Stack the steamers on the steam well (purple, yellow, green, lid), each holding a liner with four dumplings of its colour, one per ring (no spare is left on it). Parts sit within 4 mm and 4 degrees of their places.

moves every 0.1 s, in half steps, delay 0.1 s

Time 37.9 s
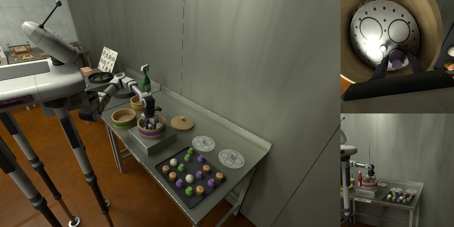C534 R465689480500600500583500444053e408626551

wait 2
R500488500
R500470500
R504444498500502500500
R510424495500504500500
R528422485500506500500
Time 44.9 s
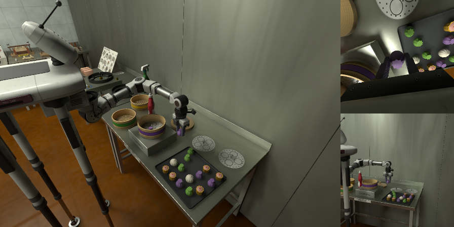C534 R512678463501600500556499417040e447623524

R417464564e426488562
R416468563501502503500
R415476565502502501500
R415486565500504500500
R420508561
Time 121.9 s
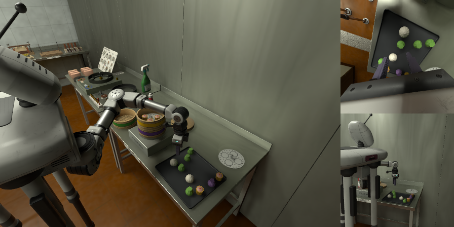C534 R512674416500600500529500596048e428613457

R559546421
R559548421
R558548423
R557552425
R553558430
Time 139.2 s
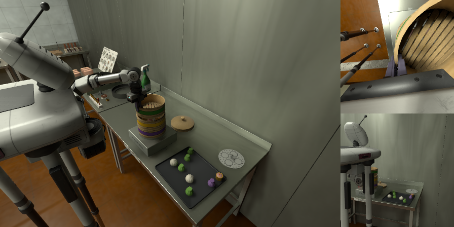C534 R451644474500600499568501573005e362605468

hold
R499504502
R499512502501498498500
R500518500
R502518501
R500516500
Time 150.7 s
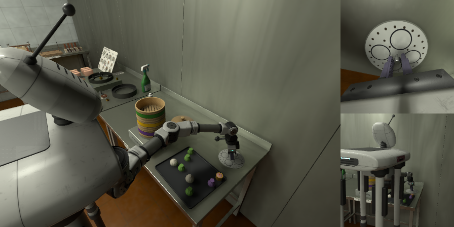C534 R598714442521598495521501598016e498644425

hold
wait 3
R500486500
R500470500
R496440502500498500500
R487418506500496500500
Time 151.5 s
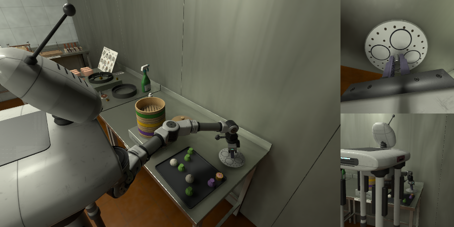C534 R598710442521598495521501598015e498643425

R467406515500494500500
R448408519500492500500
R434414527500490500500
R424422530500488500500
R419428531500488500500
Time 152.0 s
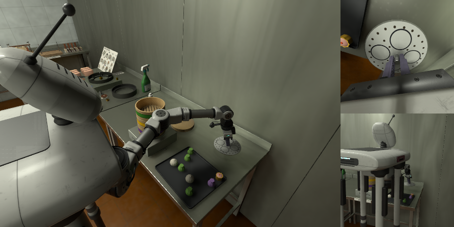C534 R586686447522598497514500599015e486630432

R416430532499490502500
R414432531499490502500
R413434533499490502500
R412436534500490500500
R412438534500490500500
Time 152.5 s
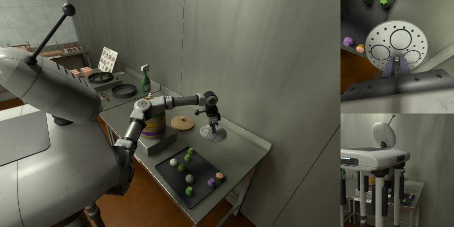C534 R563668456521598499504500600015e464619438

R413438533500490500500
R412438534499490502500
R410440533497490501500
R410440533498490499500
R409442535500490500500
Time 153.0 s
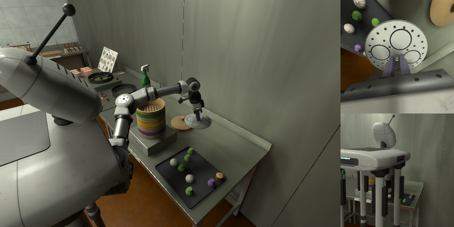C534 R542653464521598501495500600015e443610437

R409442535500490500500
R409444535500490500500
R408446534499490502500
R407450536499490502500
R404452536500490500500
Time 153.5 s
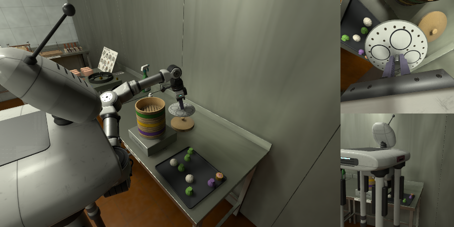C534 R515637474521598503485501599015e426604433

R401456537500490500500
R401460537500490500500e453502484
R401468537499490502500e459516490
R399476540499488502500e459512486
R397488539500490500500e457506482
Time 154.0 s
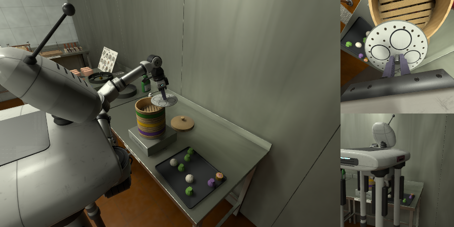C534 R488626484521598504476501597015e412604428

R399500536502490501500e457508482
R421526528502490501500e459518486
R449546520500492500500e465516488
R475548510e475512491
R491534504500496500500
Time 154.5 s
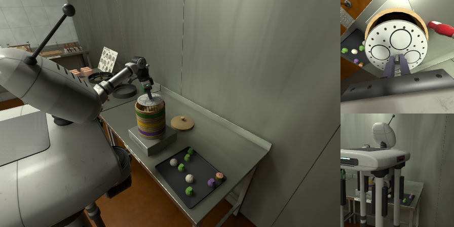C534 R469631492521598506468501595015e402607424

R500518500
hold
R500500500
hold
R500500500
R500512500
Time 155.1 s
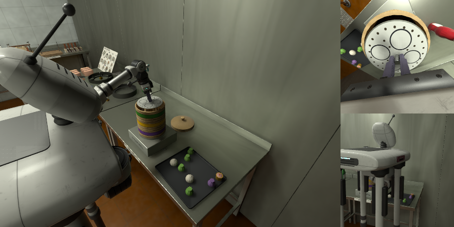C534 R467635492521598507467501594015e399609423

R500526500
R500534500
R501536498
R501536498
R500536500
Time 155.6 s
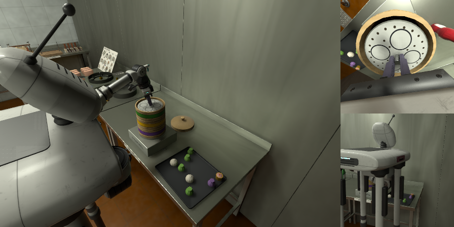C534 R468643492521598507466501594015e398612423

R500536500
R500534500
R500528500
R500522500
R498516499
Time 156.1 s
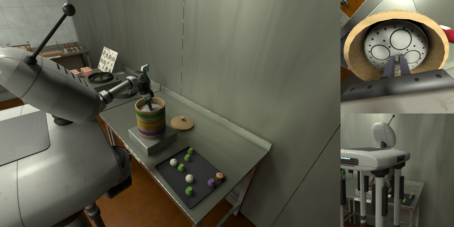C534 R468652492521598507467501594015e396616423

R498510499
R500504500
hold
hold
R500500500500500500538
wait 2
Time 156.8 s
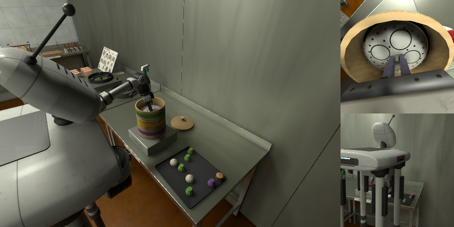C534 R468654492520598507466501594015e395618423

hold
hold
hold
hold
hold
R500488500
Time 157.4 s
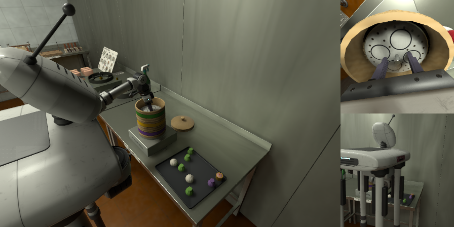C534 R468654492520598507466501594053e395618423

R500470500
R505442496499500502500
R512422489
R533416471500500504500
R552428455498500506500
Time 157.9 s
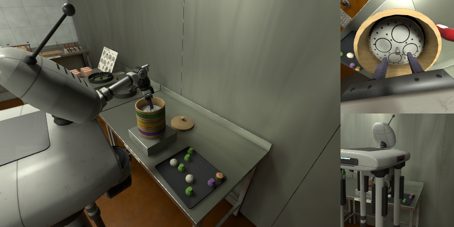C534 R469643491520598506466501594053e398612423

R572454439498500506500
R580482433498500506500
R582508431
R582526431498500503500e528516523
R577544435497500505500e531528529
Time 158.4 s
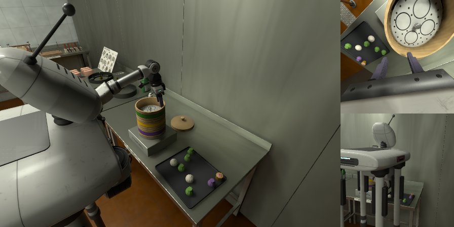C534 R487633475515599506466500594053e406603424

R573560440497500505500
R566572445497500505500
R560576446498502503500
R557582451500500504500
R553586453498500506500
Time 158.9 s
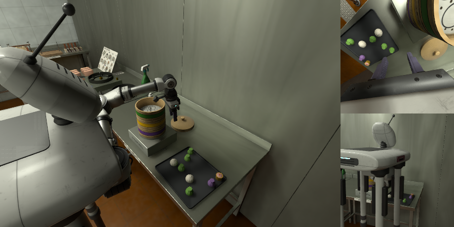C534 R504647460510599503466500594053e414609431

R552588455
R549590456498500503500
R545592460498500503500
R542596463497500505500
R536600469498500506500
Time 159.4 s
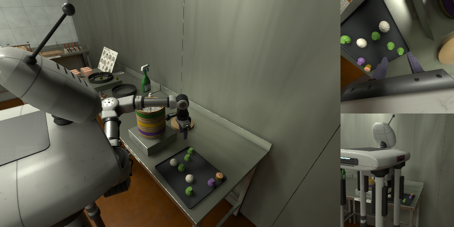C534 R519674447505600502466500594053e425616436

R530602474500500504500
R519596481498500503500
R510586488498500503500
R503562495
R501538498
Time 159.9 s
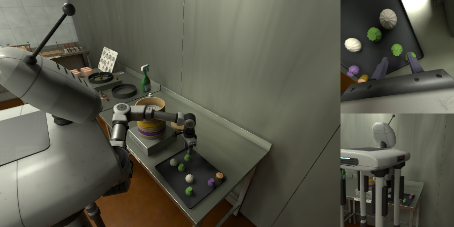C534 R526699441501600500466500594053e435627440

R500516500
R500504500
hold
hold
R500512500
R500522500
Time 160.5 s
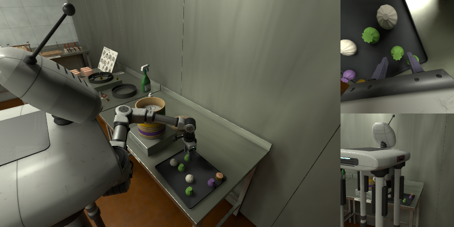C534 R526704440501600500466500594053e436629441

R500528500
R500528500
R500526500
R500524500
R500518500
